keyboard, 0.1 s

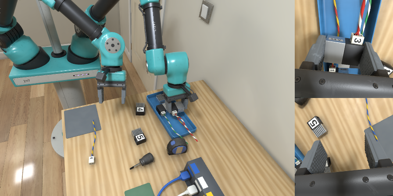R -102 487 477, 1 86 -50, -100 1 -1, 68. L 150 567 527, 13 96 -23, -95 5 -30, 59. Camera 652, 4 70 71, 100 -5 0

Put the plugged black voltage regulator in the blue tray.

L> f11 x10
